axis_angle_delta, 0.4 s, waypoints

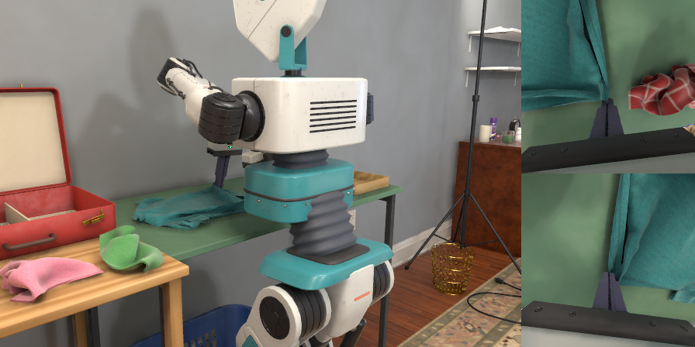R 582 -136 38, 21 7 -98, -4 100 6, 2. L 321 -139 38, 1 -17 -99, 3 -99 17, 2. Base. Camera -757 835 421, 74 -65 -20, -66 -75 0

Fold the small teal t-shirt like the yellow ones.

right position: 0.2 -0.4 -0.9; rotation: 0.57 0.80 -0.19 0.3; gripper: 0.0
left position: -0.1 -0.4 -0.9; rotation: -0.67 0.65 -0.37 0.7; gripper: 0.1
base: 0.0 0.0 0.0
